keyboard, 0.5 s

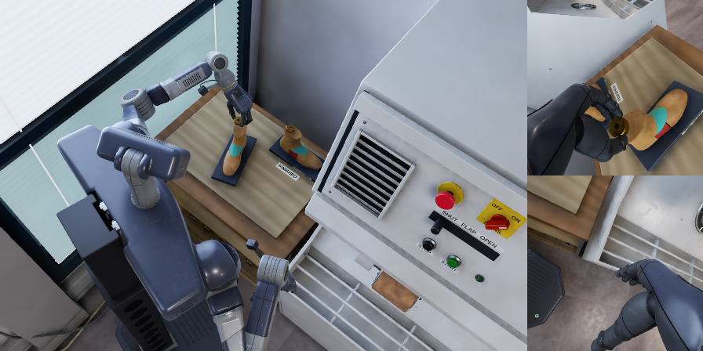R 93 1428 440, -34 91 -25, 73 42 53, 96, tips 15 -12 123, 21 106 124, 4 106 125, -13 107 122, -28 104 102. L -12 1466 1083, -1 100 -1, -78 0 63, 24, tips 15 -28 124, 24 -68 125, 6 -67 124, -10 -42 56, -22 -42 51. Base. Camera 1666, 5 86 50, 100 -6 0

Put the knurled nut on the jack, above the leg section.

L> d9 f8 w3 q4 x15
